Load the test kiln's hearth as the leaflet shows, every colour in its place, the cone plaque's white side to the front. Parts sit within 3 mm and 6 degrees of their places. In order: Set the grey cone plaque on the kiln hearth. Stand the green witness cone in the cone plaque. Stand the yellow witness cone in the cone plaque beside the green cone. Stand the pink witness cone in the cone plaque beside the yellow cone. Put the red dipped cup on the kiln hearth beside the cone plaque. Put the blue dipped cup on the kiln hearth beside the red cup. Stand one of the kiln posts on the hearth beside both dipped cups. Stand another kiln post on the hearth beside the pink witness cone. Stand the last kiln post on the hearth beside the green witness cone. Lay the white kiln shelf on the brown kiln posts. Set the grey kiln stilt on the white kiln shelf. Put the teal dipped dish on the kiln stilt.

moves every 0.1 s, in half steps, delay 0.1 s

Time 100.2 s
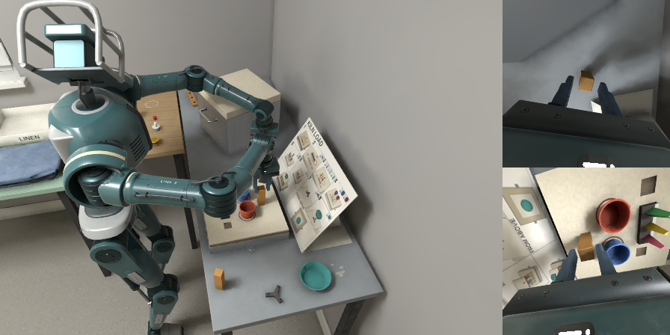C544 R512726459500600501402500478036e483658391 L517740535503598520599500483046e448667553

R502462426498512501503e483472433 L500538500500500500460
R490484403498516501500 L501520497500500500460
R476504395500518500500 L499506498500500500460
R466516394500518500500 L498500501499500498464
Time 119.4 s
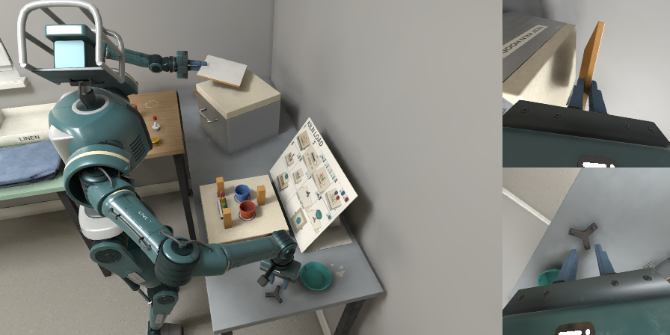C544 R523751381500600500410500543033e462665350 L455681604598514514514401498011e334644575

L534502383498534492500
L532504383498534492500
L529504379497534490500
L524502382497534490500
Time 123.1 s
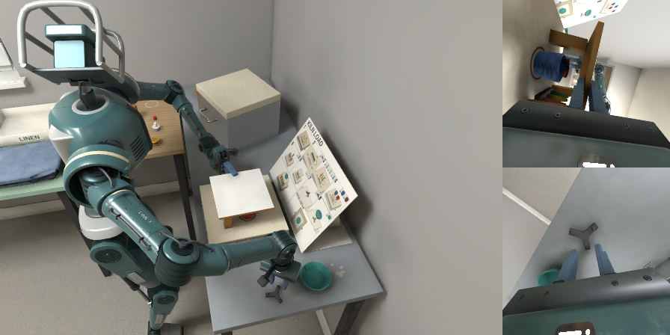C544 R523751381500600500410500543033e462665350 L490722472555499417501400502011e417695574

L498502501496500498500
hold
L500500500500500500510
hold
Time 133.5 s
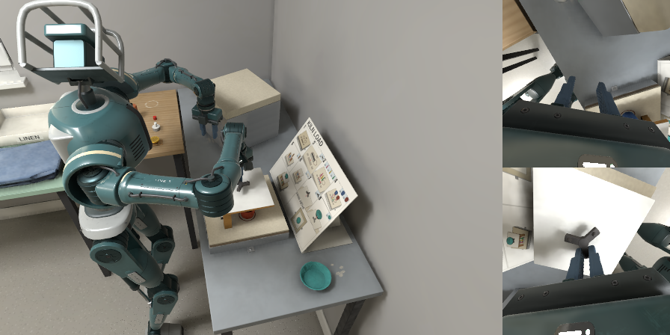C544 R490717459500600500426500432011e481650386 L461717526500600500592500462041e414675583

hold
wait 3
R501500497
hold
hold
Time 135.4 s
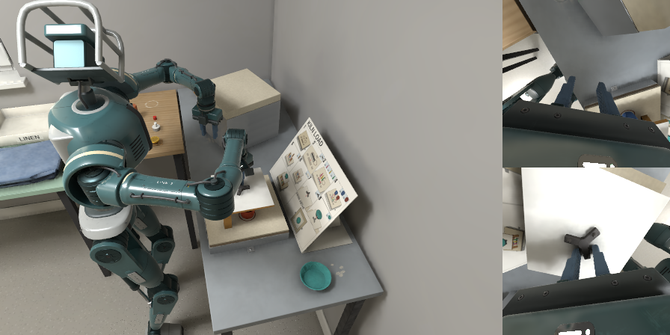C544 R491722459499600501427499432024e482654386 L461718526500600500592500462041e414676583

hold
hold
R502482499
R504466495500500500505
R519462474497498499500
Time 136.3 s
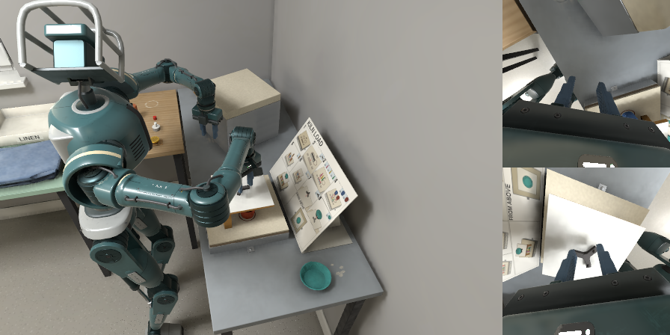C544 R499713447500600499428500431042e479650378 L461717526500600500592500462041e414675583

R564490412494494494511e477498451
R566500413494496494500e481502460
R567514417494496494512 L500500500
R566532425494494494500
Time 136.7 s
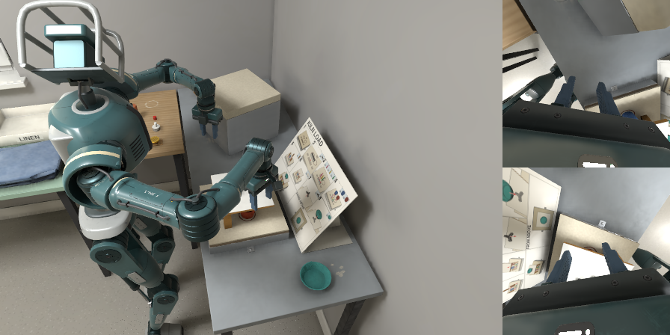C544 R513712429504600496430500428062e474649367 L461717526500600500592500462041e414676583

R569546428494494494513
R570552434494494494500
R571554436496494493512
R572556438496494493500
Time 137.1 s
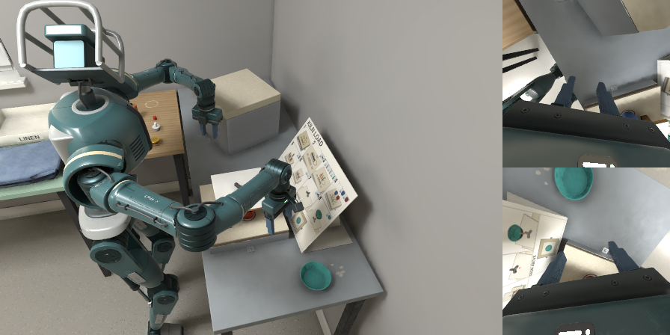C544 R529723412508599492434499425088e473655364 L461717526500600500592500462041e414676583

R570554439496494493511
R570556441496494493500
R571558440496496493509
R568558442496496493500
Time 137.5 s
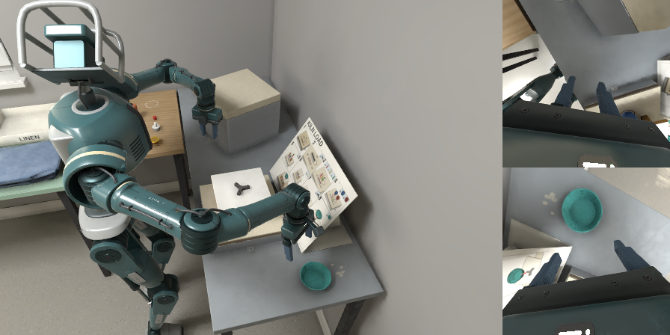C544 R542734400512599490437500422103e474659366 L461717526500600500592500462041e414676583

R564558447496496493504
R549554461497496495500
R532546476
R515526491
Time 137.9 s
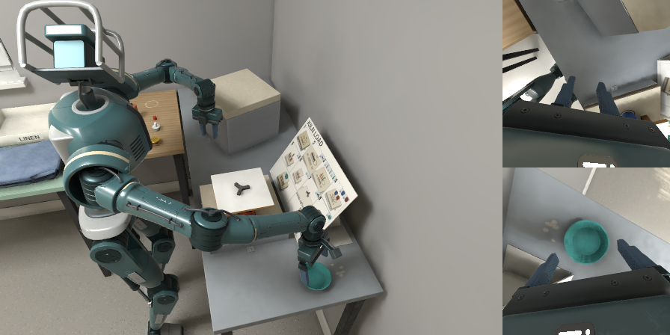C544 R554746390515598487439499421110e477667373 L461717526500600500592500462041e414676583

R503508498499500498500
hold
hold
hold
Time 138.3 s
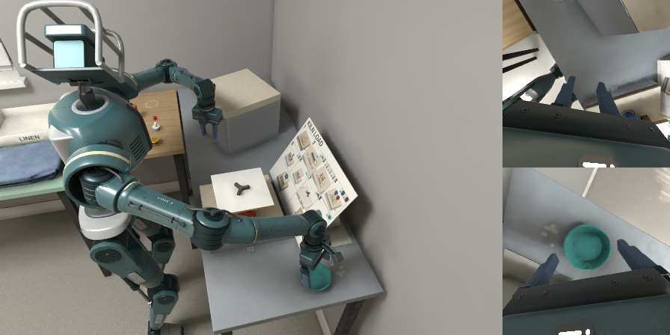C544 R555748389516598487439500421110e478670375 L461717526500600500592500462041e414676583

hold
R501500502
hold
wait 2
R498520501
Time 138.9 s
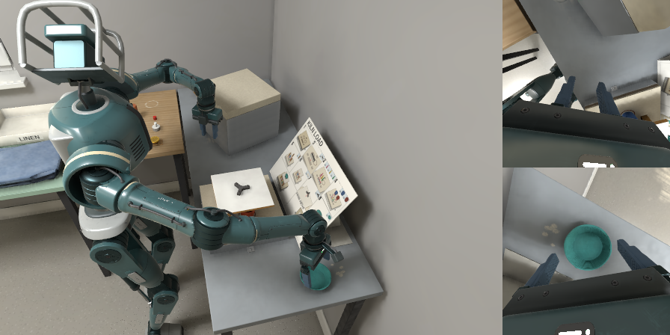C544 R555748389516598487439500421110e478670376 L461717526500600500592500462041e414676583

R497538502502500499500
R497546502
R499536503
R499522503
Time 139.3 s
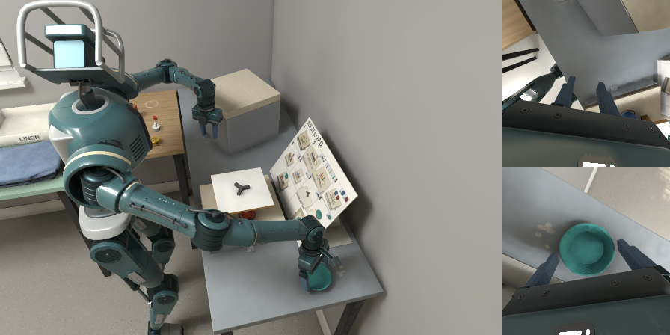C544 R554755389517598488439500421110e478673377 L461717526500600500592500462041e414676583

hold
hold
R499500498500500500494
hold
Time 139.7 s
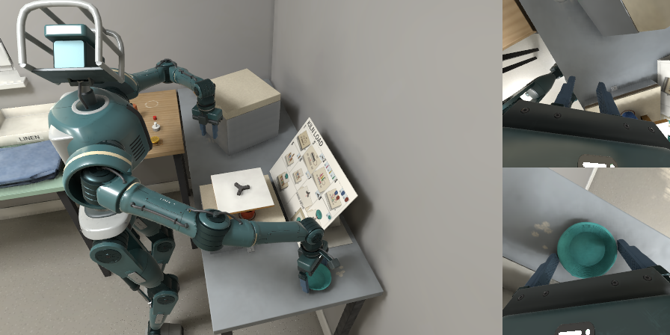C544 R554757390517598488439500421110e478675378 L461717526500600500592500462041e414676583

R502500499500500500494
hold
R500500500500500500494
hold
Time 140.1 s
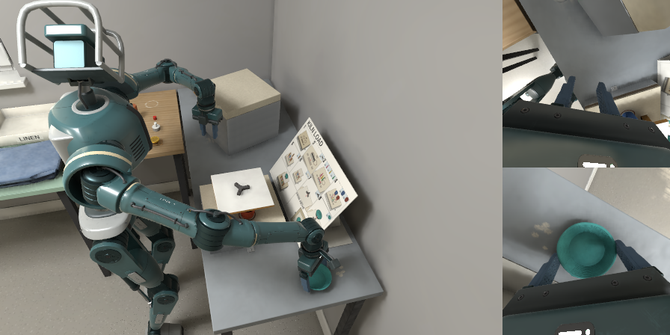C544 R554757389517598488439500421101e478675378 L461717526500600500592500462041e414676583

R500500500500500500494
R500500500
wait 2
R489480505
R475458508
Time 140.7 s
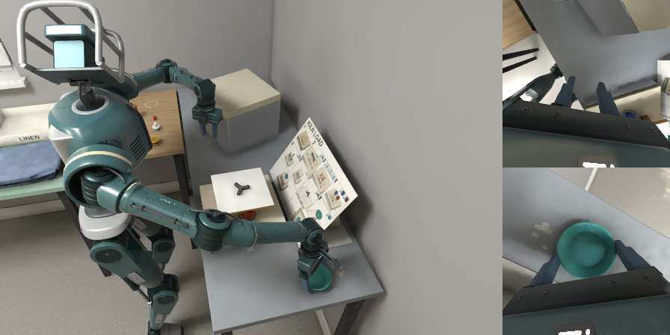C544 R554756390517598488439500421100e478675378 L461717526500600500592500462041e414676583

R456436520
R438426533e482440443
R430422543
R427424549
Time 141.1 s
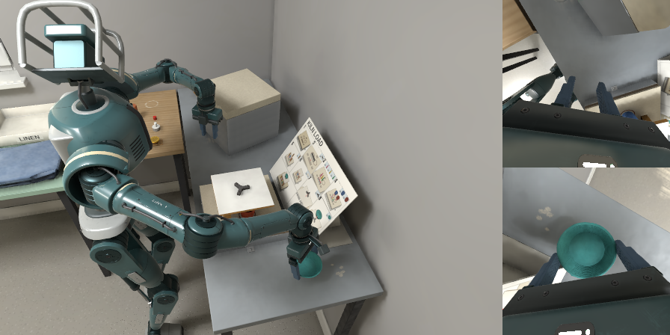C544 R542741396517598488439501421100e473662364 L461717526500600500592500462041e414676583

R426426552
R430426554
R429428557
R429430560
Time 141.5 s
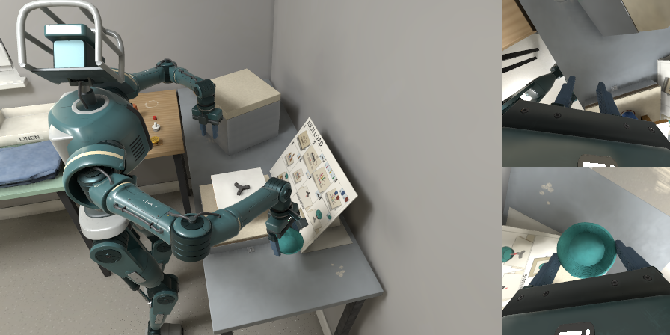C544 R529727406517598488439501421100e470656360 L461717526500600500592500462041e414676583

R429434564
R430438570
R433448578
R435454586e523468545
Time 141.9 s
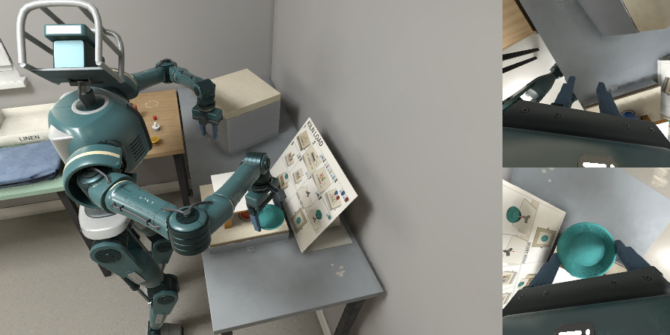C544 R514714420517598488439501421100e470650360 L461717526500600500592500462041e414676583

R440468590
R444476597
R449488601
R453496599
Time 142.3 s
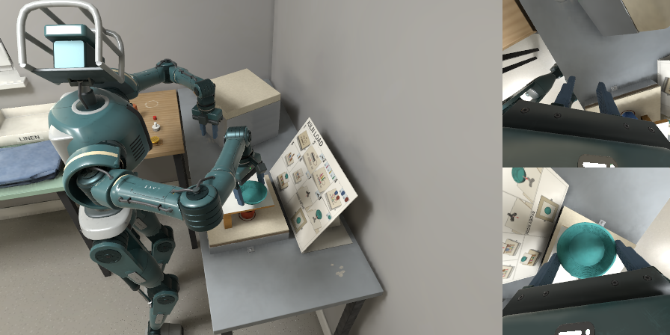C544 R502707439517598488439501421100e475645371 L461717526500600500592500462041e414676583

R461504582
R473508559
R485508530
R496504509
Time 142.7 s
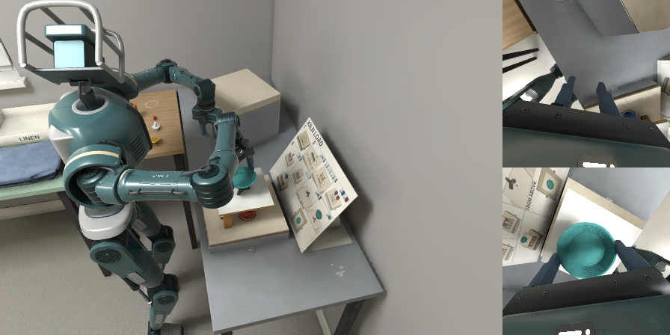C544 R495708455517598487439500421100e481644387 L461717526500600500592500462041e414676583

hold
hold
R498508501498500501500
R498518501
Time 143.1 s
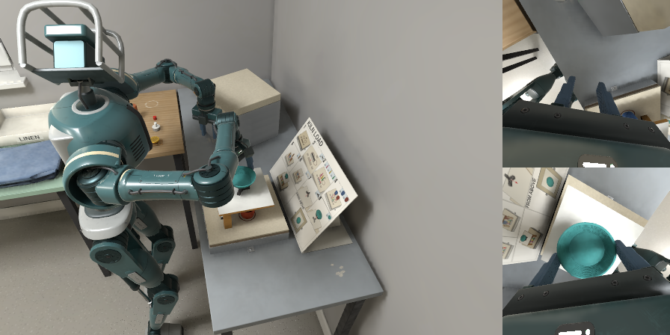C544 R494708455517598488439501421100e481645388 L461717526500600500592500462041e414676583

R499524503
R499522503
R497520502
R498516501e500498504
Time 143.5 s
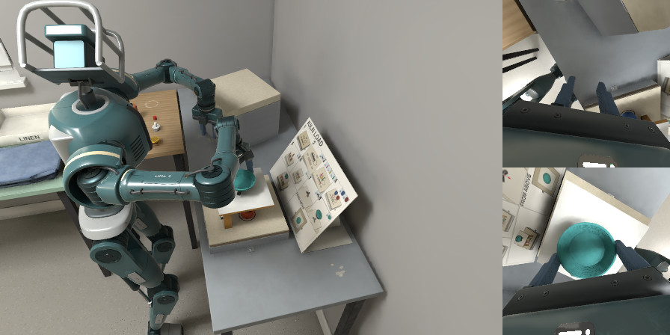C544 R494713456516598487439500421100e482647389 L461717526500600500592500462041e414676583

R500508500e500498504
Re500500500
hold
hold
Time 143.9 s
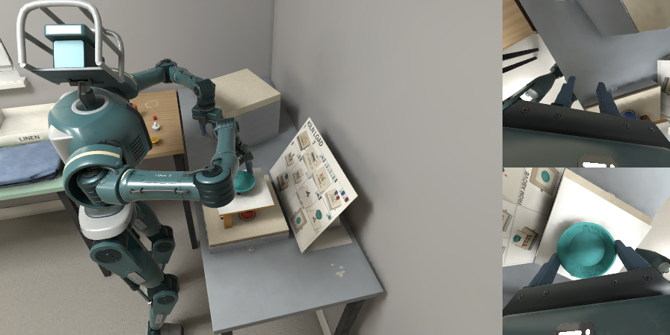C544 R494715456517598487439500421100e482647390 L461717526500600500592500462041e414676583

R500502500500500500510
R500500500
hold
hold
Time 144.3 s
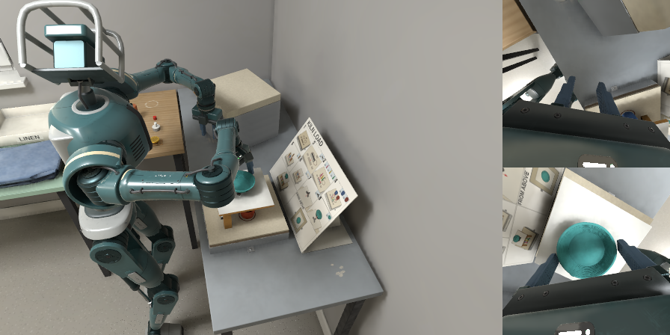C544 R494715456517598487439500421110e482647389 L461718526500600500592500462041e414676583

hold
R500480500
R501462495
R506452471501500502500
R514454442502500503500
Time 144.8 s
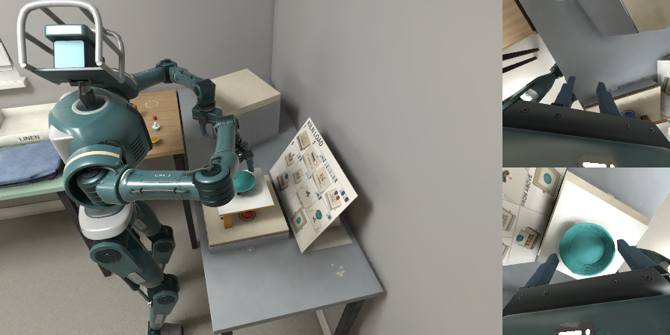C544 R494711455517598487439500421110e481645389 L461717526500600500592500462041e414676583

R521466415503500505500
R525480398503500505500
R525492391504500507500
R527494390504500507500e449512405
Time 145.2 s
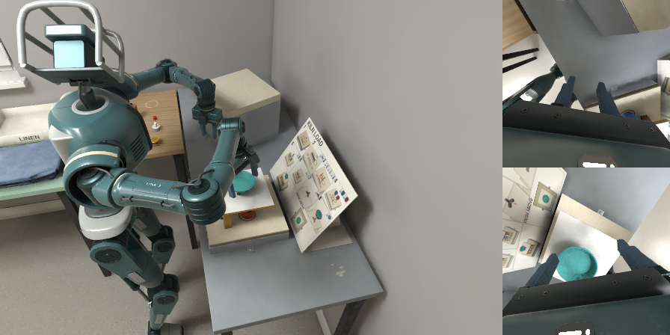C544 R498703439514598489439500421110e476644372 L461717526500600500592500462041e414676583

R525496391504500507500e446512416
R525496391504500507500e444514424
R527498390504500507500e445518433
R528498392504500507500e446516442
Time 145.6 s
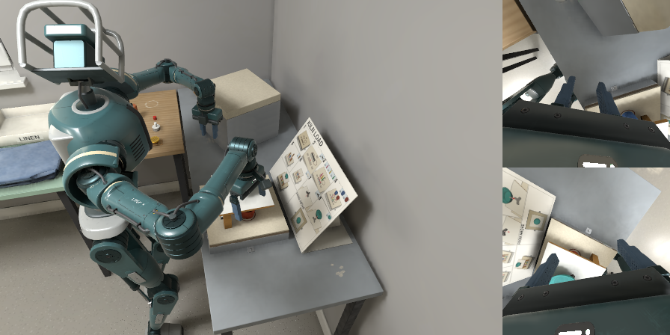C544 R503702416508599493439500420110e464647353 L461717526500600500592500462041e414676583

R526500393504500507500e449516451
R525502391504500507500e454518460
R525504391504500507500e459514467
R524506397503500505500e466510474
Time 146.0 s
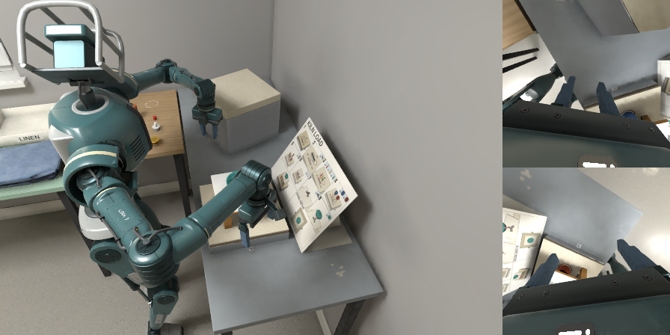C544 R509702393503600497440500420110e453651342 L461718526500600500592500462041e414676583

R522510417502500503500
R515512440
R509510469
hold
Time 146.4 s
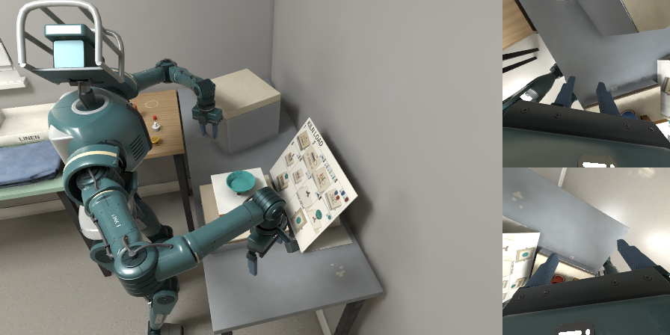C544 R513704375500600500440500420110e448653338 L461717526500600500592500462041e414676583

hold
R499500503500500500500
hold
hold
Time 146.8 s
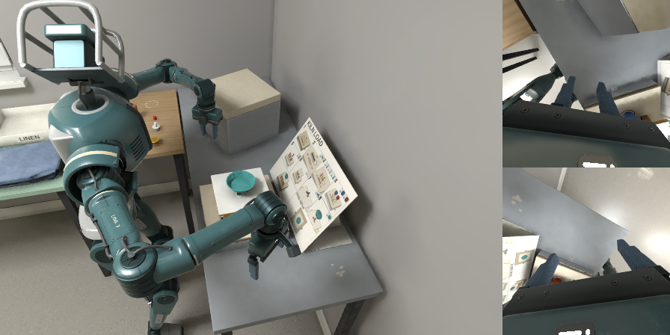C544 R513705374500600500440500420110e448653338 L461717526500600500592500462041e414676583

hold
hold
hold
hold
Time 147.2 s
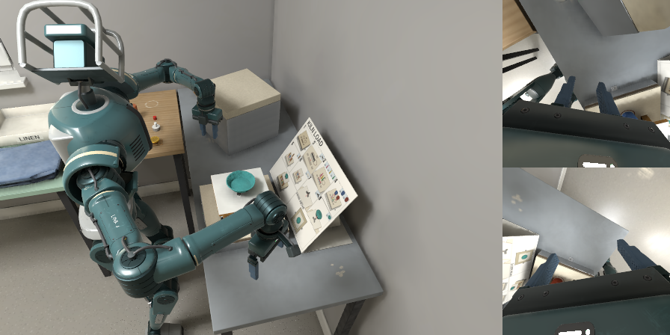C544 R513705374500600500440500420110e448653338 L461717526500600500592500462041e414676583

hold
hold
hold
hold
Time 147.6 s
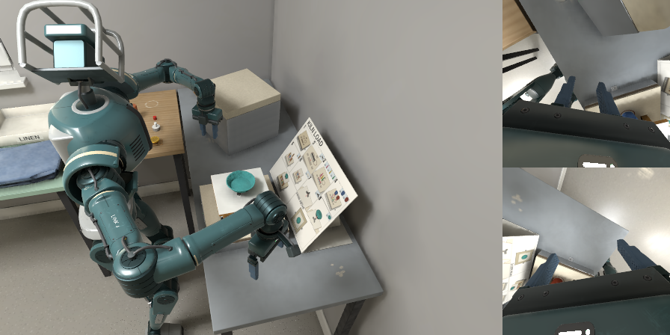C544 R513705374500600500440500420110e448653338 L461717526500600500592500462041e414676583

done
